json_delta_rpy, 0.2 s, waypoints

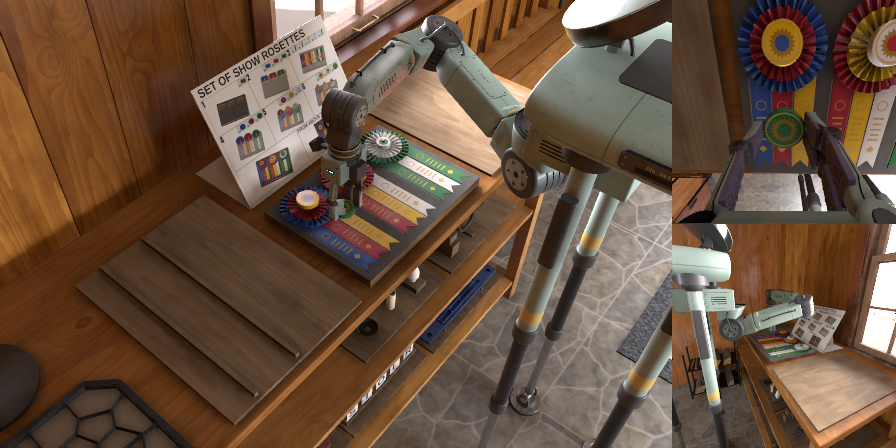R 522 261 103, 0 1 -100, 0 -100 -1, 50. Base. Camera -144 1063 1132, 45 -53 -72, -76 -65 0

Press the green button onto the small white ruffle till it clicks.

{"arm": {"position": {"x": 20.5, "y": -54.8, "z": -1.0}, "rotation": {"roll": -0.4, "pitch": 0.0, "yaw": 0.0}, "grip": 0.33}, "base": {"forward": 0.0, "left": 0.1, "turn_left": 0.0}}
